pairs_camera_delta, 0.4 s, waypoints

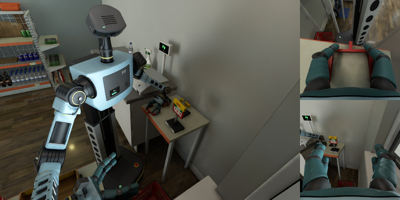R -88 236 462, 76 -30 58, 65 44 -62, 112, tips 19 -66 131, 19 66 131, -19 66 131, -19 -66 131. L 13 86 1283, -62 78 1, -61 -49 61, 59, tips 19 41 134, 19 -34 136, -19 -64 131, -19 68 130. Base. Camera 865, 5 -80 -60

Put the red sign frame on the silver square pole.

R: position x=+0 y=+0 z=+0 rotation rx=+0.0 ry=+0.0 rz=+0.0 | L: position x=-1 y=+2 z=+1 rotation rx=+0.0 ry=-0.2 rz=+0.3 grip=+50 thumb thumb_x=+0 thumb_y=+21 thumb_z=-3 index index_x=+0 index_y=-29 index_z=-4 middle middle_x=+0 middle_y=+3 middle_z=+0 ring ring_x=+0 ring_y=-10 ring_z=+2 | base forward=+0 left=+0 turn_left=+0.0
